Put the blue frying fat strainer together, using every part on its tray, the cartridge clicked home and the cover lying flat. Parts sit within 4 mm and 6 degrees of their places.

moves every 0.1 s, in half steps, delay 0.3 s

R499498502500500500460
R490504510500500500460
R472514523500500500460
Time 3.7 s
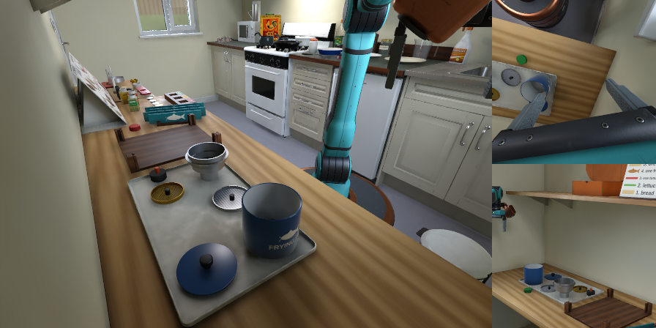C532 R569527342500600500587500450110

R448526542500500500464
R427538556
R417546566
R411548568
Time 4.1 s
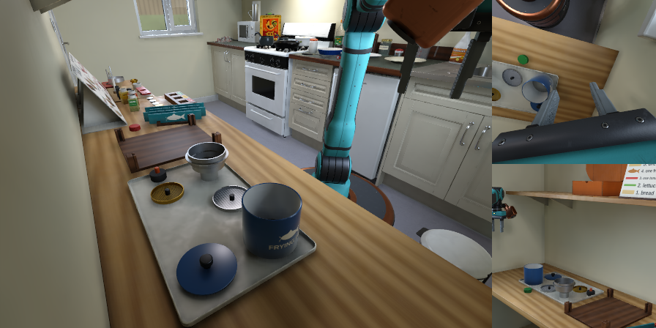C532 R564530345500600500587500450038

R411550568
R411550568
R411550568
R411550568
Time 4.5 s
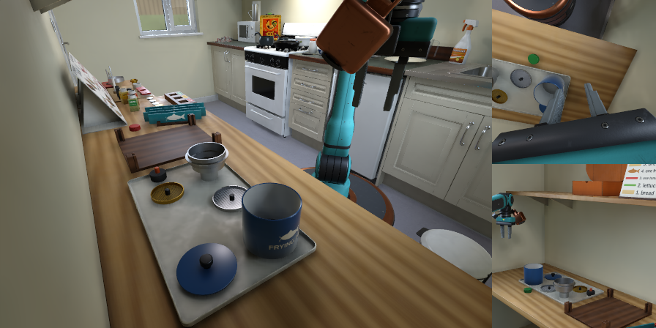C532 R547540358501600500587499450038

R411550568
R411550568
R411550568
R411550568
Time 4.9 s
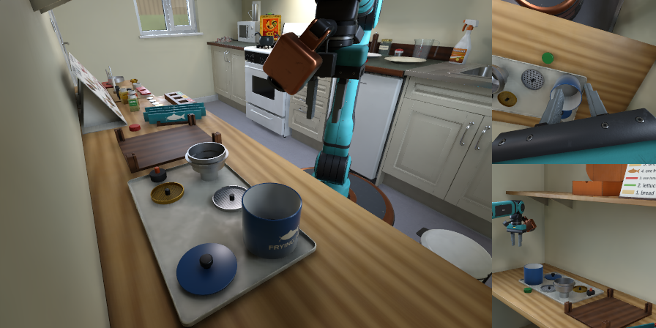C532 R532549369501600500587499450038

R412552566
R412550566
R412552566
R411552568
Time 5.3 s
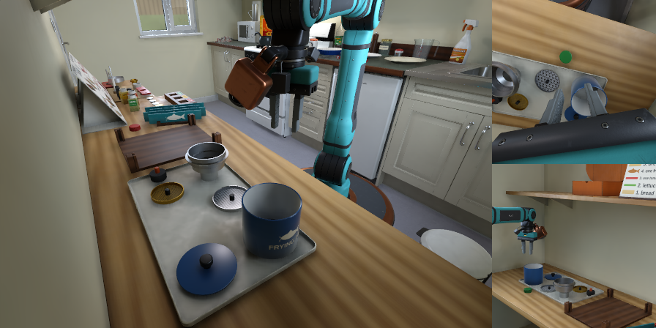C532 R516558381501600500587499450038

R412552566
R412554566
R413554564
R416554564
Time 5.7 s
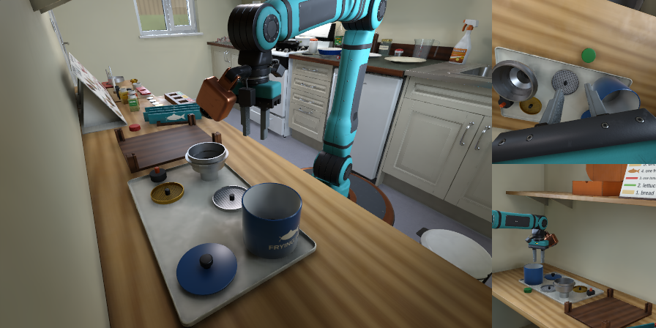C532 R500568393501600500587499450038

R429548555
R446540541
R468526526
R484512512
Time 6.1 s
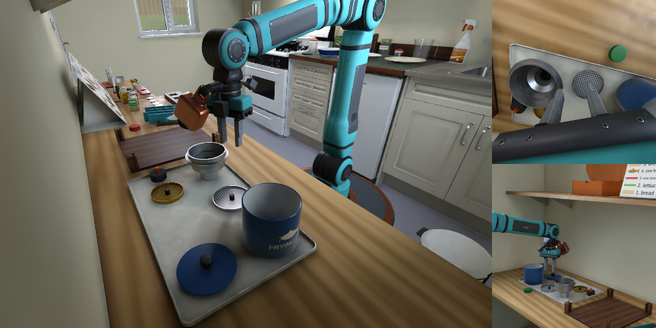C532 R483579406501600500587499450038

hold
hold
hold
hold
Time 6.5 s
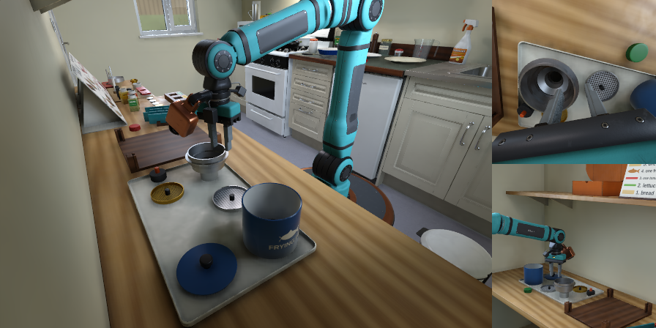C532 R480582408501600500587500450038

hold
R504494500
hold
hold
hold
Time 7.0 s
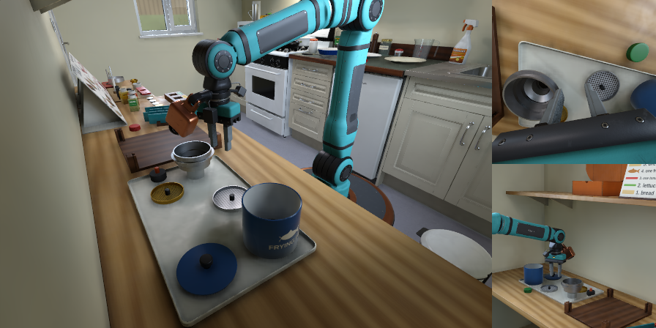C532 R480582408500600500587500450038

R499498502
R482494508500496500500
R460494515500490500500
R449508518500488500500
R450526516500488500500
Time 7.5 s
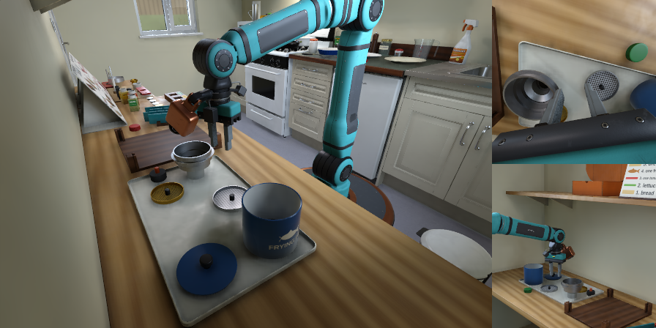C532 R479581408500600500587500451038

R469542511500490500500
R487550507
R499546502499498502500
R502536501
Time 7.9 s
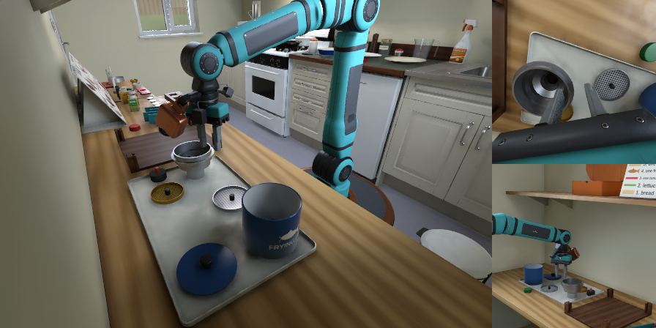C532 R470585411501600500590499457038

R502518501
hold
hold
R504498502500500500462
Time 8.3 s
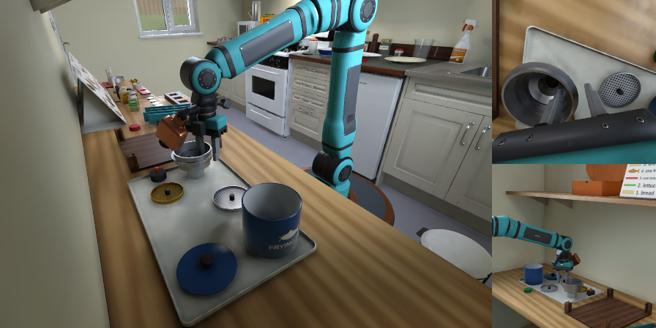C532 R470593411500600500591500458038

hold
hold
hold
hold
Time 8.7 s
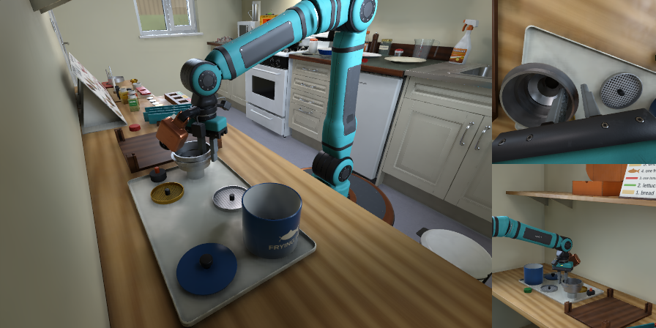C532 R470593411500600500591500458010

hold
R503472499
R507446495
R521418477
R540410456
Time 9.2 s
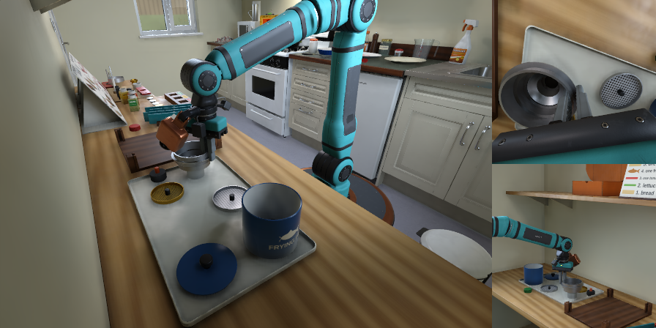C532 R470592411501600500591499458009

R556416435
R565428421
R571440415
R574450413
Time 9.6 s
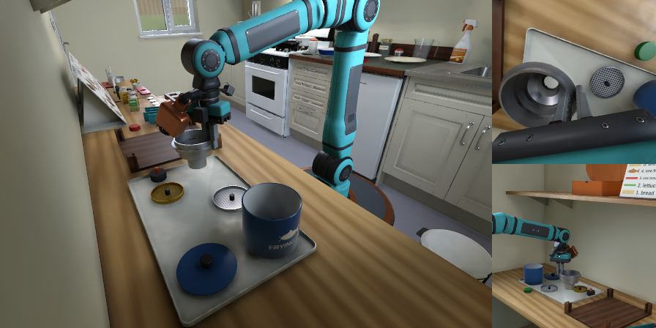C532 R477576402500600500591500458009

R576456409
R577462407
R578466406
R580470407
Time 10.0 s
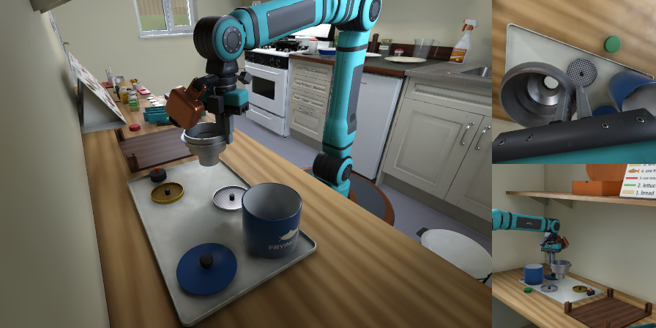C532 R489568388500600500591500458009

R580472407
R580478407
R579482404
R579486404
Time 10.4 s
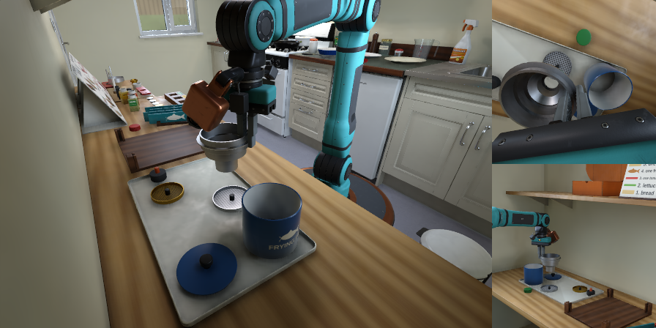C532 R503563371500600500591500458009

R575492411
R569498419500502500500
R553506440
R536512458
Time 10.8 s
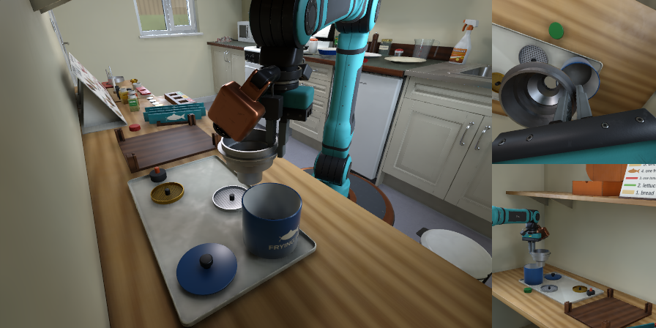C532 R517561353500600500591500458009

R518510480
hold
hold
hold
